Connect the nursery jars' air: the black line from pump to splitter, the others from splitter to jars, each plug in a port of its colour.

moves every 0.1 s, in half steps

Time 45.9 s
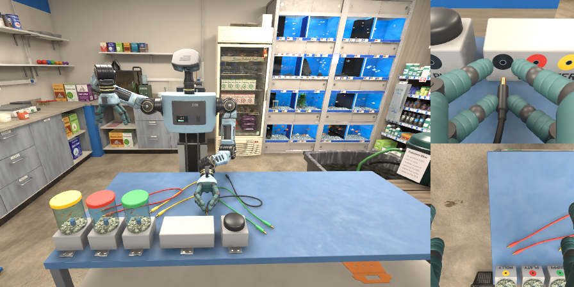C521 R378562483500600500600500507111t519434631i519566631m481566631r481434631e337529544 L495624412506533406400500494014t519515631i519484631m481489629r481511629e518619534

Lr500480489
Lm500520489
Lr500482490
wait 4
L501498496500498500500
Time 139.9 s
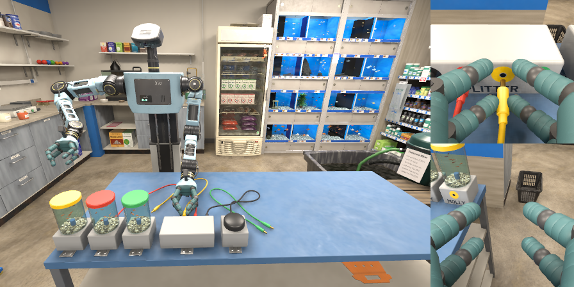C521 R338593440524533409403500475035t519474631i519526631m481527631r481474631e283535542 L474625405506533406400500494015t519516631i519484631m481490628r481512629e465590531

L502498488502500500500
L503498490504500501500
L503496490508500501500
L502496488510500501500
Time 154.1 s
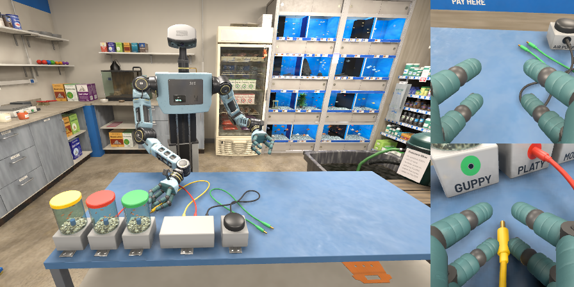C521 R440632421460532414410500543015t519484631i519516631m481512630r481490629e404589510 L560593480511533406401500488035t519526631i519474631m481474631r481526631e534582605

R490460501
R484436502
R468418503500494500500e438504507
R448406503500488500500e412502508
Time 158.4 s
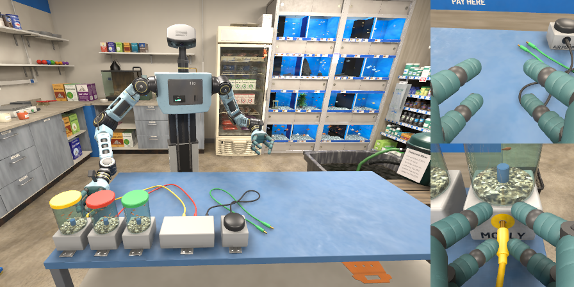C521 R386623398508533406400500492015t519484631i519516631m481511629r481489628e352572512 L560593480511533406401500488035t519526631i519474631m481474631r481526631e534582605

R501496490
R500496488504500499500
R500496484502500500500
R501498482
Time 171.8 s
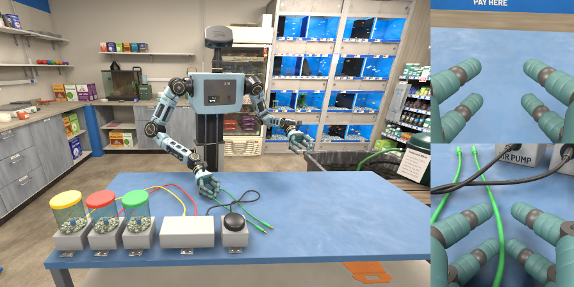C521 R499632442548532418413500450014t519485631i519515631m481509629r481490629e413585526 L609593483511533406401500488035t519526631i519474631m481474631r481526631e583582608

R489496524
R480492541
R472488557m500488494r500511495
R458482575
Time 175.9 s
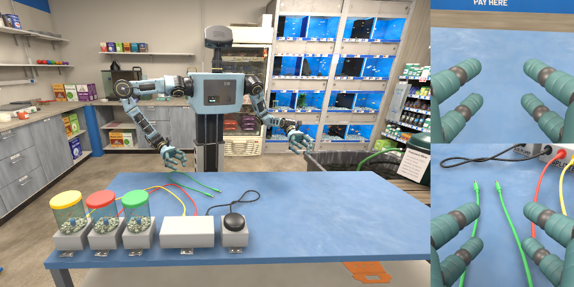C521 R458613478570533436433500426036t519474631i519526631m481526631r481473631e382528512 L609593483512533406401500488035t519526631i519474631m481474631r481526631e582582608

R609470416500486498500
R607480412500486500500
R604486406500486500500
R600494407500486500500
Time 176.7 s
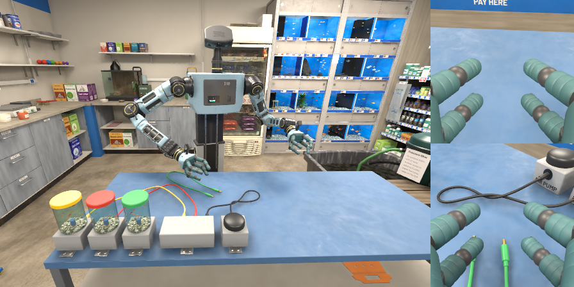C521 R488612452578532447444500417036t519474631i519526631m481526631r481474631e388560522 L609593483512533406401500488035t519526631i519474631m481474631r481526631e583582608

R541522464e532516443
R523518479e520502457
Re511500476
hold
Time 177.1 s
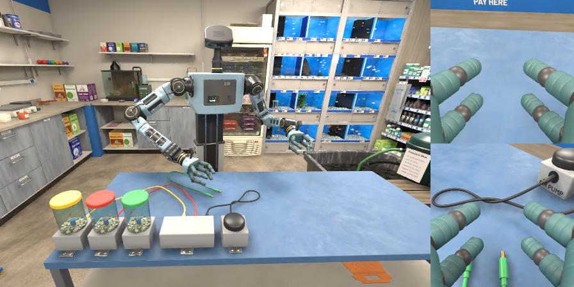C521 R493614448579532448446500416036t519474631i519526631m481526631r481474631e392562515 L609593483512533406401500488035t519526631i519474631m481474631r481526631e582582608

hold
R500498502500498500500
Re500500500
hold
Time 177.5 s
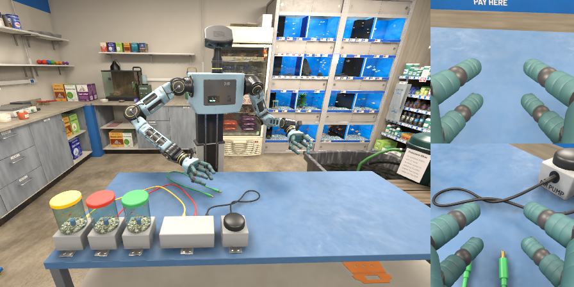C521 R493614448580532449446500416036t519474631i519526631m481526631r481474631e392561514 L609593483512533406401500488035t519526631i519474631m481474631r481526631e583582608

hold
hold
hold
hold
R500512500t500506500i500494500m500495500r500506500
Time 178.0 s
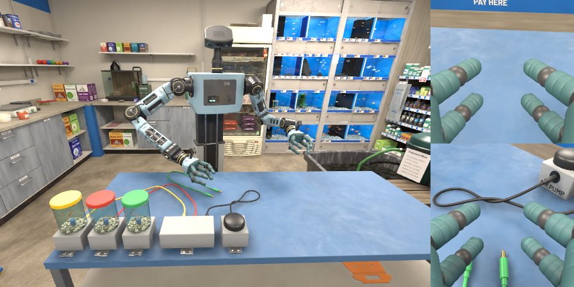C521 R493614448580532449446500416036t519474631i519526631m481526631r481474631e392562514 L609593483512533406401500488035t519526631i519474631m481474631r481526631e583582608

R500526500500498500500t500505499i500493499m500494499r500507499
R498544500t500520492i500470487m500471488r500530488
R498556500500496502500t500505500i500495500m500496500r500505500
R498562500i500499502m500499502r500501502
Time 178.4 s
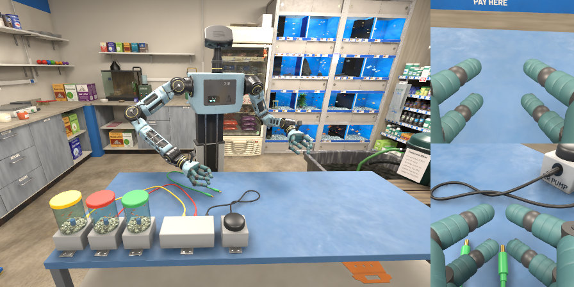C521 R493620448580532450447500415004t519488627i519508626m481509626r481492626e394562511 L609593483512533406401500488035t519526631i519474631m481474631r481526631e583582608

R498562502t500496503i500505504m500505504r500496504
R498554502t500518492i500474486m500474487r500526486
R500546502t500501500i500499500m500500501r500501500
R500532502t500513495i500482491m500481491r500518491
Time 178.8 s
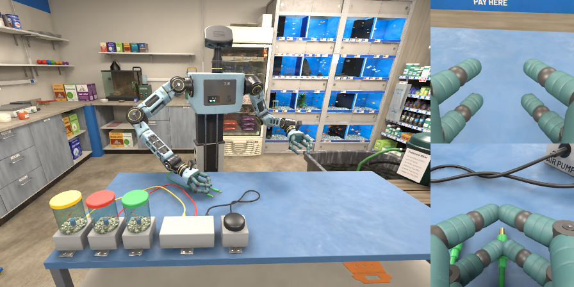C521 R493629448581533451448500415000t519491628i519503626m481507627r481495627e398564508 L609593483512533406401500488035t519526631i519474631m481474631r481526631e583582608

R500522502t500493504i500512505m500509504r500490504
Rt500494503m500509503r500489504
Rm500511504r500487505
Rm500507502r500490503
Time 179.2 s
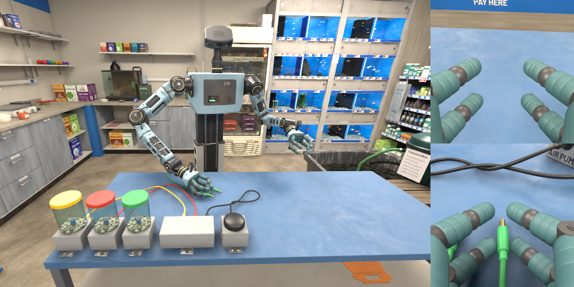C521 R493632448581532451448500415011t519485631i519513631m481515631r481486630e399565507 L609593483511533406401500488035t519526631i519474631m481474631r481526631e583582608

hold
Rm500505501r500493502
hold
Rm500492500r500508500
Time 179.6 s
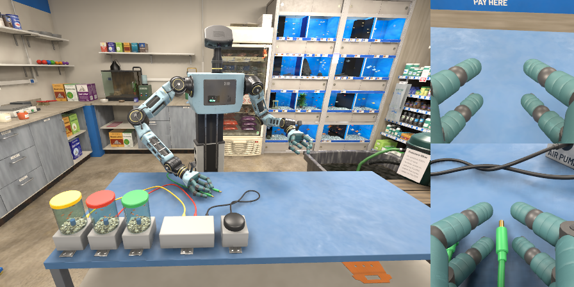C521 R493632448581532451448500415014t519484631i519515631m481518631r481484631e399565507 L609593483512533406401500488035t519526631i519474631m481474631r481526631e583582608

Rm500479492r500520492
Rm500479491
Rm499487493r499513493
Rm499487494r498513494
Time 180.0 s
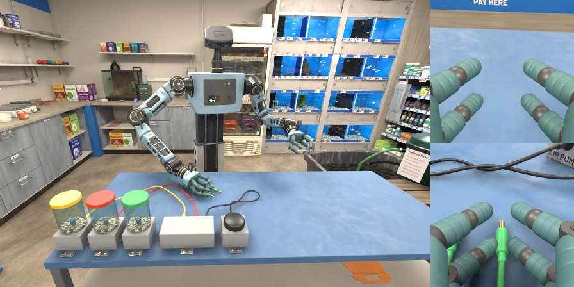C521 R493632448581532451448500415014t519484631i519515631m481511630r481488630e399565507 L609593483512533406401500488035t519526631i519474631m481474631r481526631e583582608

R498502500500500500500m499487494r497512494
Rm499488494r497512494
Rm499488494r497512494
Rm499488495r497512495
Rm499488495r496512495
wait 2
R498490502
R496476501
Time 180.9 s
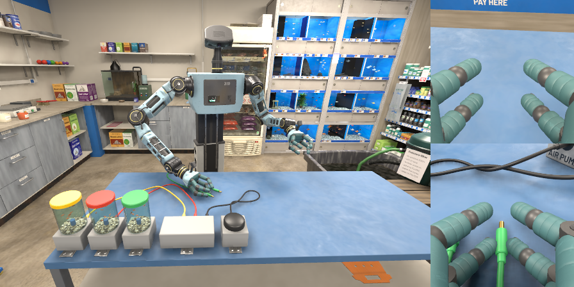C521 R493632448581532451448500415014t519484631i519515631m481511630r481488630e399565507 L609593483511533406401500488035t519526631i519474631m481474631r481526631e583582608

R492452499
R483432496500502500500
R468416490500512500500
R451408483500524500500e453474553
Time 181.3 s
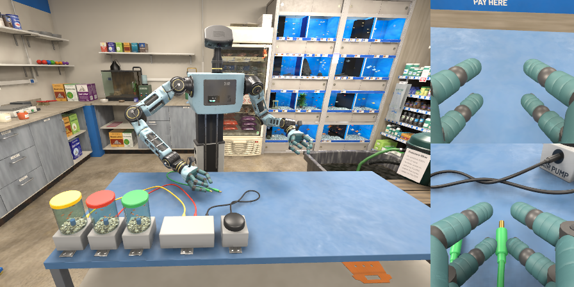C521 R491623446580533449446500416014t519484631i519515631m481511630r481488630e395561510 L609593483511533406401500488035t519526631i519474631m481474631r481526631e583582608

R430412474500536498500e452460547
R408422463498548498500
R390446453498558500500
R379470443500566502500
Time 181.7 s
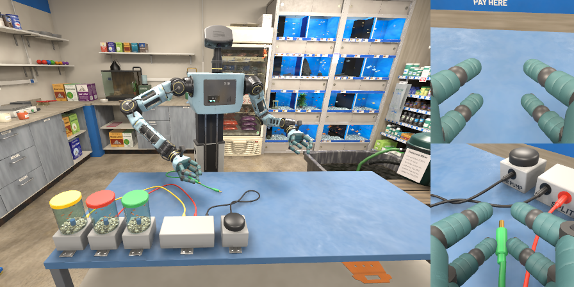C521 R478610441567532433429500430014t519484631i519515631m481511630r481488630e387553515 L609593483511533406401500488035t519526631i519474631m481474631r481526631e583582608

R374492437500570502500
R371508432500570502500
R374522427500570502500
R380532422500566502500
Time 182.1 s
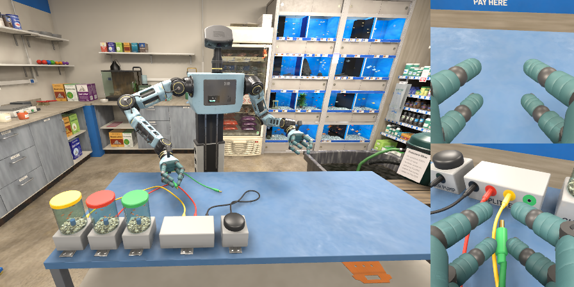C521 R458610429538533414408500460014t519484631i519515631m481511630r481488630e386549515 L609593483511533406401500488035t519526631i519474631m481474631r481526631e583582608

R394542420500560502500
R408550422500552500500
R431552427500540500500
R452548436500526500500
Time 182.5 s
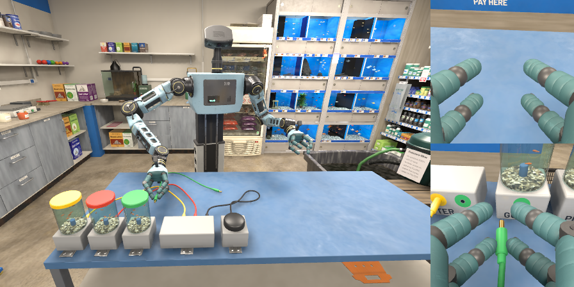C521 R443616418514533407401500485014t519484631i519515631m481511630r481488630e390558514 L609593483512533406401500488035t519526631i519474631m481474631r481526631e583582608

R473540449
R484530462
R495520477
hold
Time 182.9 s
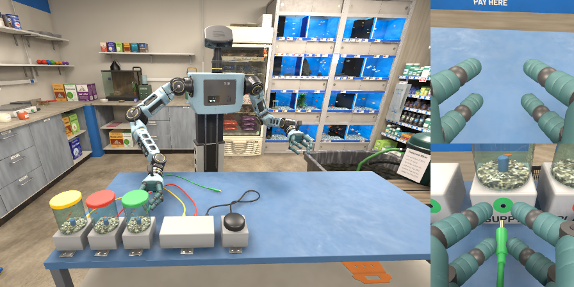C521 R438622409507533406400500493014t519484631i519515631m481511630r481488630e395564513 L609593483512533406401500488035t519526631i519474631m481474631r481526631e583582608

hold
hold
hold
Rm500486493
Rm500482489r500519489
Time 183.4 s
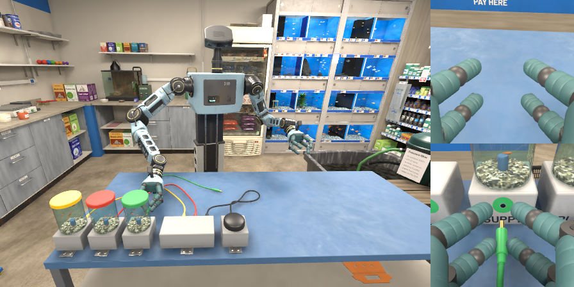C521 R438623408506533406400500493014t519484631i519515631m481511630r481488630e396565512 L609593483512533406401500488035t519526631i519474631m481474631r481526631e583582608

hold
hold
hold
hold
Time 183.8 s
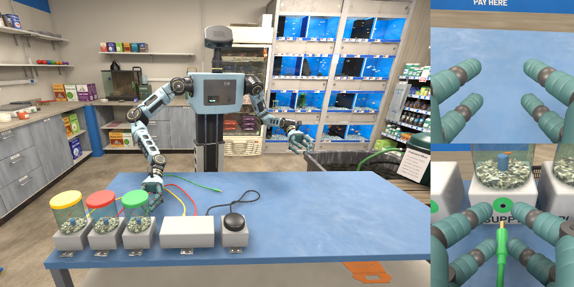C521 R438623408506533406400500493014t519484631i519515631m481511629r481488629e396565512 L609593483512533406401500488035t519526631i519474631m481474631r481526631e583582608

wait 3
R499500494
R498500486
R499500478
R499498476
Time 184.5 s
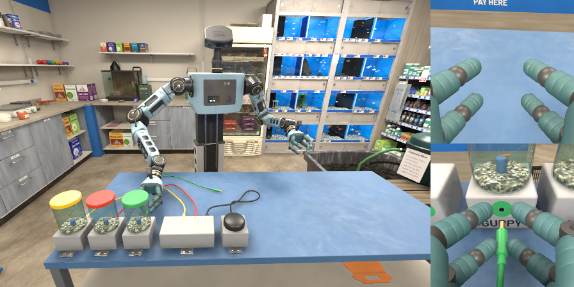C521 R438624406506533406400500493014t519484631i519515631m481511629r481489629e397565512 L609593483512533406401500488035t519526631i519474631m481474631r481526631e583582608

R501498478
R499498480
R500498484
R500498486
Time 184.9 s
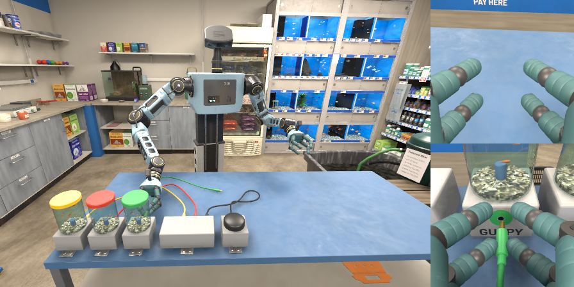C521 R438624403506533406400500493014t519484631i519515631m481511629r481489629e398566510 L609593483512533406401500488035t519526631i519474631m481474631r481526631e583582608

R502498488
R501498490
R501498490502500502500
R501496490504500501500
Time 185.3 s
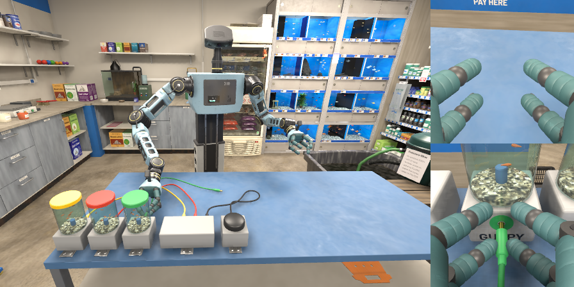C521 R438624401506534406400500493014t519484631i519515631m481511629r481489629e400567509 L609593483512533406401500488035t519526631i519474631m481474631r481526631e583582608

R500496486
R499498482504500499500
R499498482
R499498482
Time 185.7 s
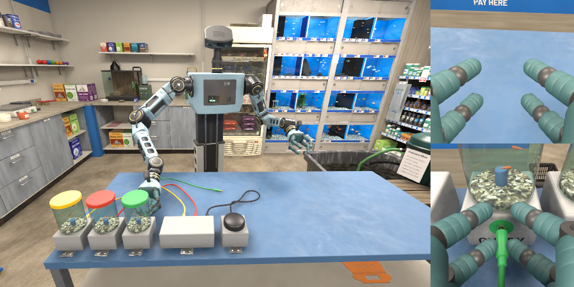C521 R438623399506536407400500493014t519484631i519515631m481511628r481489628e400567507 L609593483511533406401500488035t519526631i519474631m481474631r481526631e583582608

hold
hold
hold
hold
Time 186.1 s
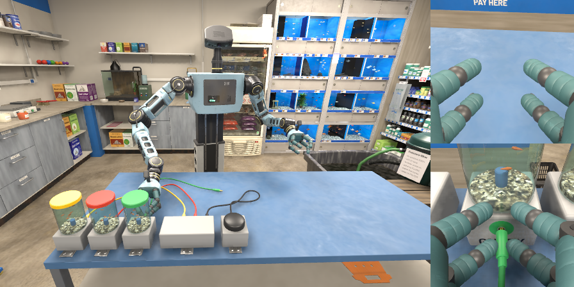C521 R438623399506537407400500493014t519484631i519515631m481511628r481489628e400566507 L609593483511532406401500488035t519526631i519474631m481474631r481526631e583582608

R500498498m500491496r500509496
R499498504m500499500r500499500
R499498506t500498500i500502500m500502500r500498500
Rt500496500i500504500m500503500r500497500
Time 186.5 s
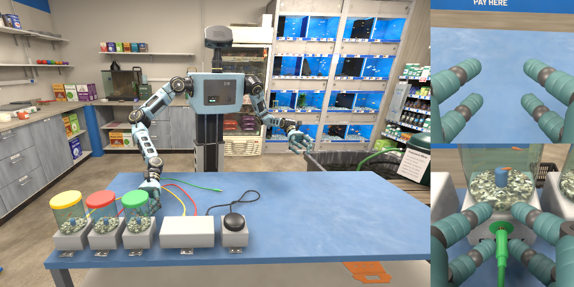C521 R438623399506536407400500493016t519483631i519516631m481512628r481487628e400566507 L609593483512533406401500488035t519526631i519474631m481474631r481526631e583582608

R499500508498502500500
R500500514
R501500520496502501500t500498500i500502500
R501500522494500499500t500499500m500503502r500498502
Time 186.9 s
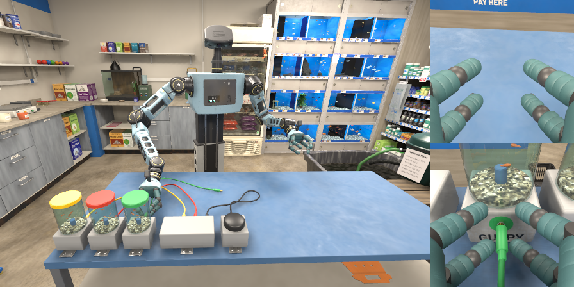C521 R438623401505535407400500494023t519480631i519519631m481514628r481485628e399566508 L609593483512533406401500488035t519526631i519474631m481474631r481526631e583582608

R501500520494500499500m500504502r500497502
R501502518494500499500m500505502r500496502
hold
Rr500497501
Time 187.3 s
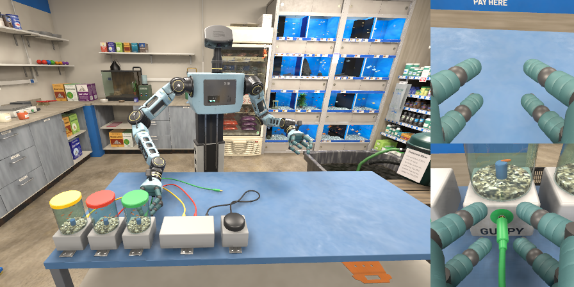C521 R438624403506532406400500494024t519480631i519520631m481519630r481482630e399567510 L609593483512533406401500488035t519526631i519474631m481474631r481526631e583582608

Rm500502501
R501498504
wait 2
Rm500492500r500508500
Rm500475490r500525489
